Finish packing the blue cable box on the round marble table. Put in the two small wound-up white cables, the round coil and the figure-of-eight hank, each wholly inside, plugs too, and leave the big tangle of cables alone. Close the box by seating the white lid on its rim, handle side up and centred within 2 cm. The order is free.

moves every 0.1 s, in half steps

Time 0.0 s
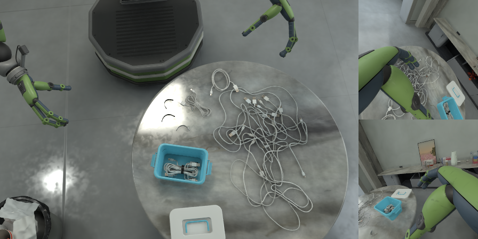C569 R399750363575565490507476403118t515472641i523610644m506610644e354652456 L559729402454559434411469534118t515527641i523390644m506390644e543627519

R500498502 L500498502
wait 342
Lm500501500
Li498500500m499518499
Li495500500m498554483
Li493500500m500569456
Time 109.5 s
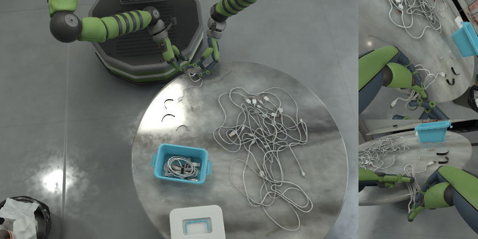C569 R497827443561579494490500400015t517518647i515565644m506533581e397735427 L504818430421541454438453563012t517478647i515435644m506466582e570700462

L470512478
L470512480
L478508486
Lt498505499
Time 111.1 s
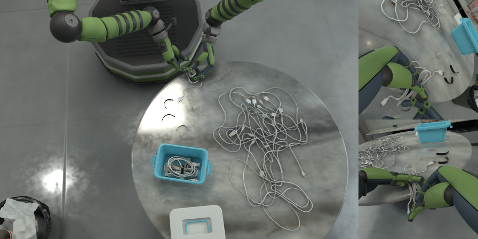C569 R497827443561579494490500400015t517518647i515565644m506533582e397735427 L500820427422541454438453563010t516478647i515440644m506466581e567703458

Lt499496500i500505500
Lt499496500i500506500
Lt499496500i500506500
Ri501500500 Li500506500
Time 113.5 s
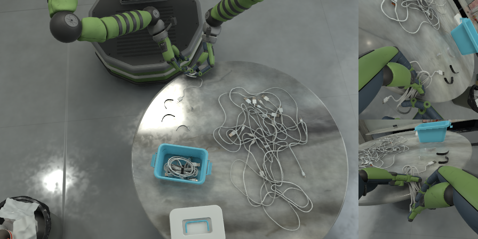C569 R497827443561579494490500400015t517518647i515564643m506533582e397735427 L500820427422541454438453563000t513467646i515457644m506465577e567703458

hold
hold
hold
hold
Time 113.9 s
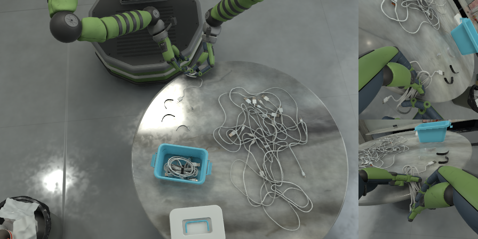C569 R497827443561579494490500400015t517518647i515564643m506533582e397735427 L500820427422541454438453563000t513467646i515457644m506465577e567703458

hold
Ri500502501
hold
hold
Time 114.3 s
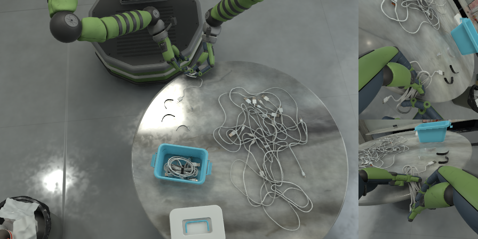C569 R497827443561579494490500400015t517518647i515565644m506533582e397735427 L500820427422541454438453563000t513467646i515457644m506465577e567703458

hold
hold
hold
hold
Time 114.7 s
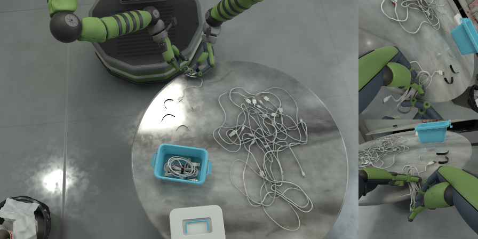C569 R497827443561579494490500400015t517518647i515565644m506533582e397735427 L500820427422541454438453563000t513467646i515457644m506465577e567703458

hold
hold
Ri501501500
hold
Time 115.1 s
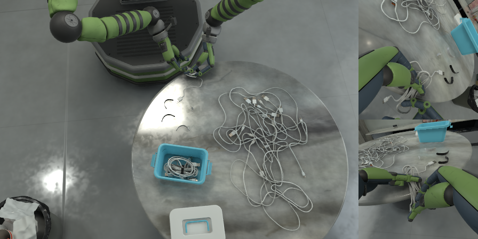C569 R497827443561579494490500400015t517518647i515564644m506533582e397735427 L500820427422541454438453563000t513467646i515457644m506465577e567703458

hold
hold
hold
hold
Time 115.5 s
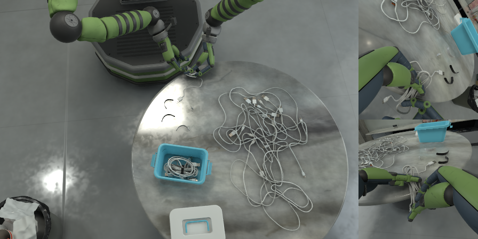C569 R497827443561579494490500401015t517518647i516564644m506533582e397735427 L500820427422541454438453563000t513467646i515457644m506465577e567703458

hold
Ri499501501
hold
hold
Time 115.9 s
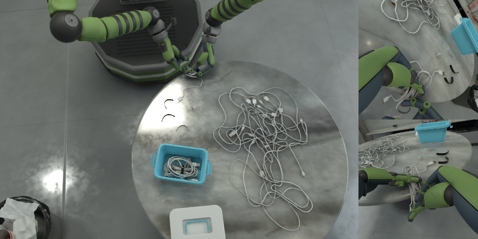C569 R497826443561579494490500400015t517518647i515565644m506533581e397735427 L500820427422541454438453563000t513467646i515457644m506465577e567703458

Ri500501500
hold
hold
hold
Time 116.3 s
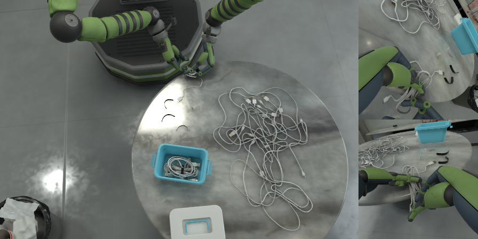C569 R497827443561579494490500400015t517518647i515564644m506533582e397735427 L500820427422541454438453563000t513467646i515457644m506465577e567703458

Ri500501500
hold
hold
Ri500501500
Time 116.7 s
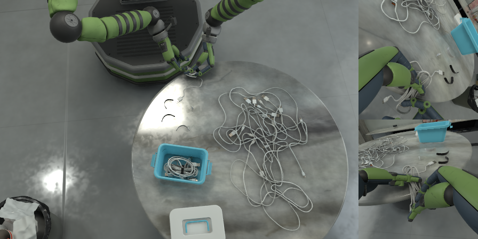C569 R497827443561579494490500400015t517518647i515564644m506533582e397735427 L500820427422541454438453563000t513467646i515457644m506465577e567703458

hold
hold
Ri500501500
hold
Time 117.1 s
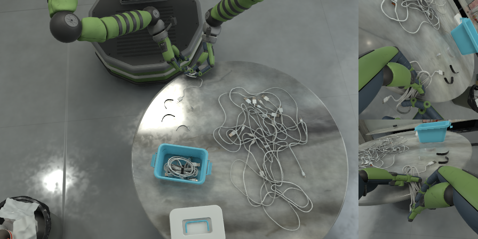C569 R497827443561579494490500400015t517518647i515564644m506533582e397735427 L500820427422541454438453563000t513467646i515457644m506465577e567703458

hold
hold
hold
hold
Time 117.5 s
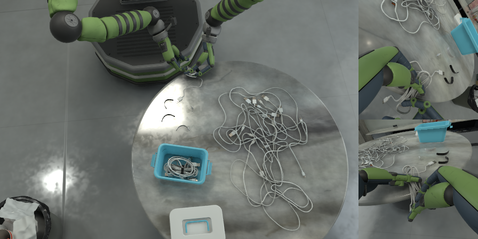C569 R497827443561579494490500400015t517518647i515564644m506533582e397735427 L500820427422541454438453563000t513467646i515457644m506465577e567703458

hold
hold
hold
hold
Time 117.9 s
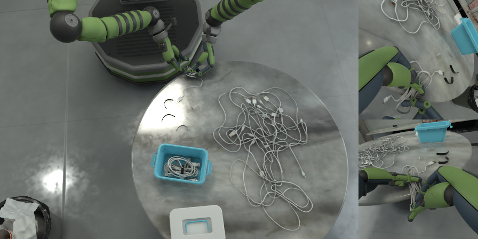C569 R497827443561579494490500400015t517518647i515564644m506533582e397735427 L500820427422541454438453563000t513467646i515457644m506465577e567703458

hold
hold
hold
hold
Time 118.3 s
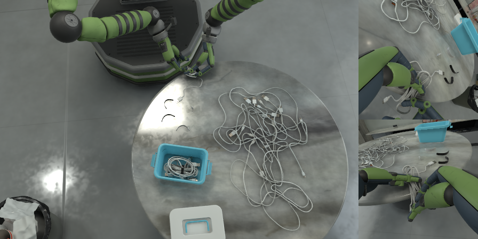C569 R497827443561579494490500400015t517518647i515564644m506533582e397735427 L500820427422541454438453563000t513467646i515457644m506465577e567703458

hold
hold
hold
R490492504
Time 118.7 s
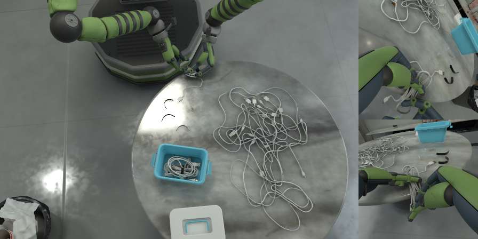C569 R497827443561579494490500400015t517518647i515564644m506533582e397735427 L500820427422541454438453563000t513467646i515457644m506465577e567703458

R482486506
R474482508
R470478510
R462476511i500499500e468484494
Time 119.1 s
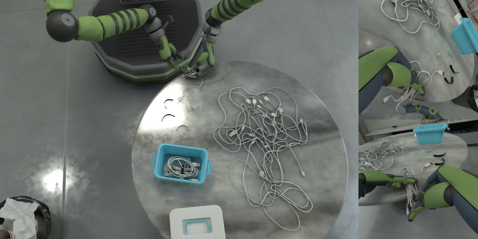C569 R493824444561579494490500400016t517518647i515565644m506533582e395733427 L500820427422541454438453563000t513467646i515457644m506465577e567703458

R454470511498498500500e460476493 L500496500
R436462503496494502500e444462493 L500482500
R420452495492492506500e430442491 L502464498
R404442483490490506500 L504448496
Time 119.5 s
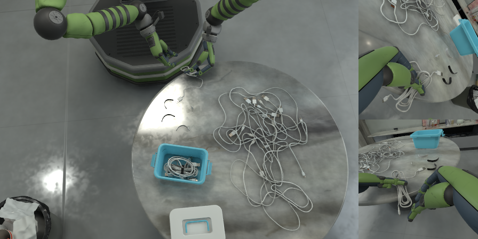C569 R483818444560580493493497400015t517518647i515564644m506533582e387728426 L500817426422541454438453563000t513467646i515457644m506465577e567701459

R396436475488490508500t499499499 L504440496
R395434459490488508500m500501500 L504434492500502496500
R401432443490488508500 L504430488500502494500e480416514
R411432421490490506500 L502422478498504488500e466402512
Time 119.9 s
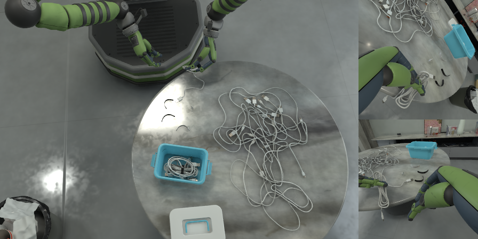C569 R467808437557582492499491400014t517520647i515564644m506534582e372712426 L501807425422543454438454563000t513467646i515457644m506465577e566690461

R421434407492492506500 L502414468496506482500
R428436395492492504500 L501408458496508474500
R432436391492492504500 L499404452494508470500
R434434387492492504500m500500501e427400553 L497404448494510468500
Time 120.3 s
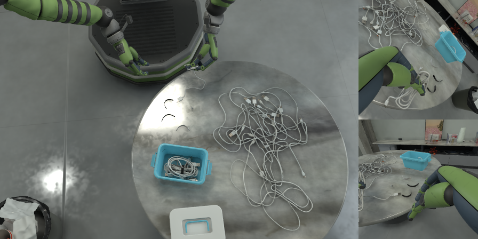C569 R455798420556583491504487401014t517520647i515564644m506534582e358693432 L502793418427552456435465567000t513467646i515457644m506465577e558671464

R436434387492492504500e435408553 L497402448494510468500
R436434387492494504500e443418553 L497400452496508468500
R436434387494494504500e455430551 L497396456496508470500
R436436387494494504500e459438549 L497394464496508474500
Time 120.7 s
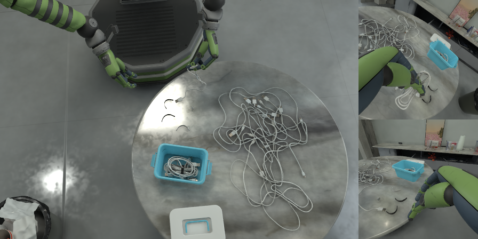C569 R445788402554584490508483402014t517520647i515564644m506534582e348679440 L502778411434563458433478571000t513467646i515457644m506465577e547653471

R436436387492492506500e463448545 L498394472496506476500
R436436387492492506500 L498392480496506480500
R436436387492492504500t499497498 L498392486498504482500
R438438391492494504500 L498390492498504486500
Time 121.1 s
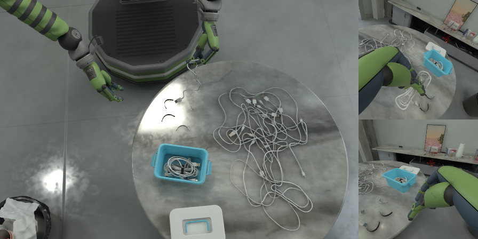C569 R435778384552585490513480403013t517521647i515564644m506534582e343672447 L502762407441569459434487574000t513467646i515457644m506465577e540639484

R445442399494494504500 L498390494500504486500
R453452417494496504500 L498390496498504488500
R463460435496496502500 L498390496500504488500
R473470454496498502500 L500392498500504488500
